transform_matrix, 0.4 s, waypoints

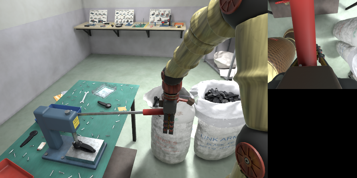R 320 -321 956, -1 0 -100, 31 -95 -1, 17. Base. Camera 124 233 1532, 48 -70 -53, -84 -54 -4
matrix: 0.949 0.314 -0.014 0.320 0.315 -0.949 0.003 -0.321 -0.012 -0.007 -1.000 0.956; gripper: 0.017
base: 0.000 0.000 0.000

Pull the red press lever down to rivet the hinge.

matrix: 0.947 0.321 0.001 0.322 0.321 -0.947 -0.004 -0.324 -0.001 0.004 -1.000 0.949
base: -0.001 0.000 0.000
